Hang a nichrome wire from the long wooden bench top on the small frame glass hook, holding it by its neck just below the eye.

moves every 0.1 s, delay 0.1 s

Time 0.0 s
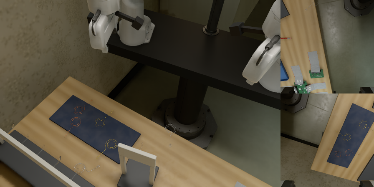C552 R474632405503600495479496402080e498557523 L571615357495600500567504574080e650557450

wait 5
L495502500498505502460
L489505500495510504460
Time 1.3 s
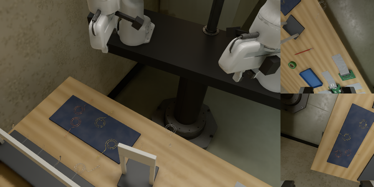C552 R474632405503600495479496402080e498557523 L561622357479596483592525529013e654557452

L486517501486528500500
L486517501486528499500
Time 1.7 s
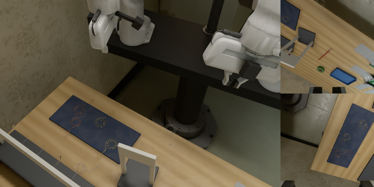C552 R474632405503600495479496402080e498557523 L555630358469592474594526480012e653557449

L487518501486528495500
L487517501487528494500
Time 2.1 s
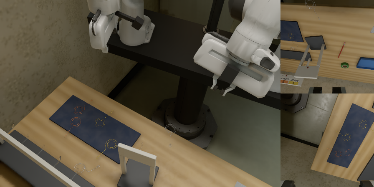C552 R474632405503600495479496402080e498557523 L549637358465589470577509437012e650556444

L488519501488528492500
L488519500489528491500
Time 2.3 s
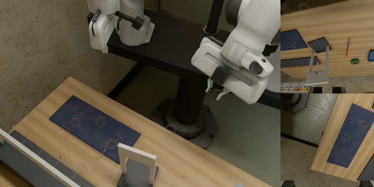C552 R474632405503600495479496402080e498557523 L546642358464588470561498421012e647557441

L488520501490528490500
L489519501490528489500
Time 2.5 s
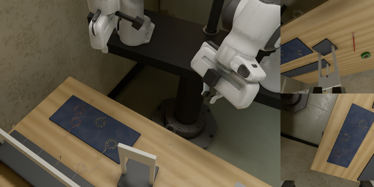C552 R474632405503600495479496402080e498557523 L543646358464589471542487410012e644557437

L489520500491528489500
L489521500492528489500
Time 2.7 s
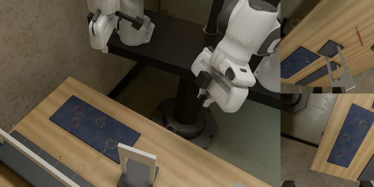C552 R474632405503600495479496402080e498557523 L541650358466590471519477405012e640557434

L490521500493528489500
L490521501493528489500
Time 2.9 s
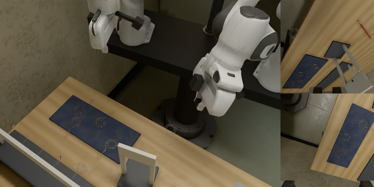C552 R474632405503600495479496402080e498557523 L539655358468591474495470405012e636558432

L489522500494528489500
L490523500496528488500
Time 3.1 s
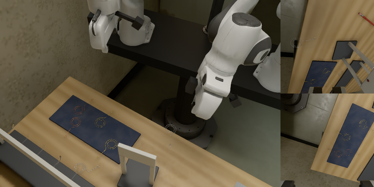C552 R474632405503600495479496402080e498557523 L536660359471592476471467410012e632560429

L491524499497529488500
L491524499497529489500
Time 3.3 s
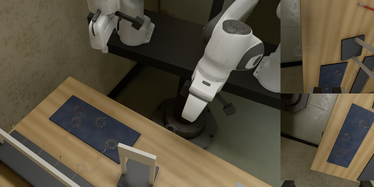C552 R474632405503600495479496402080e498557523 L534665359475595480448469420012e627561426

L490526499498529489500
L490527500500529489500
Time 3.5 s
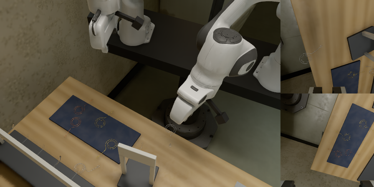C552 R474632405503600495479496402080e498557523 L532671358479596483429473435012e623564422

L491529499501529489500
L491531499502529489500
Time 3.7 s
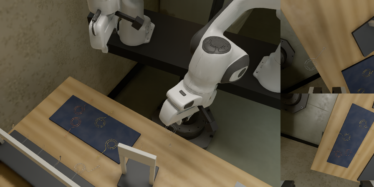C552 R474632405503600495479496402080e498557523 L530677358484598488414480454012e618567418

L491536499503529490500
L492540498504528491500
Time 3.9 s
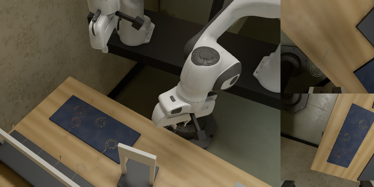C552 R474632405503600495479496402080e498557523 L527685358491599493404489475012e613571413

L494541498504523493500
L495537498503516495500
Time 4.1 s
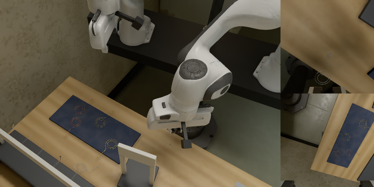C552 R474632405503600495479496402080e498557523 L526694357497600497400497496012e608577408

L497528500502508498500
L499519500500503500500
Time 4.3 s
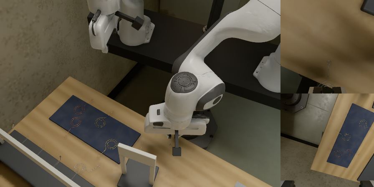C552 R474632405503600495479496402080e498557523 L525702357500600500400500506012e605581405

L500509499
hold
